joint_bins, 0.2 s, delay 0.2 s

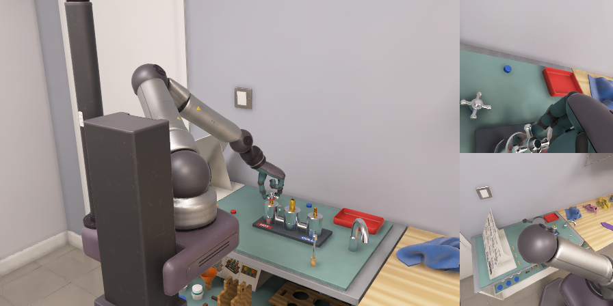R joints -59 61 -57 106 47 18 25, 562 62 126, 0 0 -100, 78 -63 0, 19, tips 15 24 125, 15 71 126, 7 45 65, -10 42 59, -22 40 53. Torso joints 737. Base. Camera -608 -609 724, 77 56 -32, 58 -81 -1

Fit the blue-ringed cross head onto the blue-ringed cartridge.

122 123 119 129 123 136 129 50 128 128 128 128 128 128 128 127 128 128 127 129 128 128 129 128 128 128 128
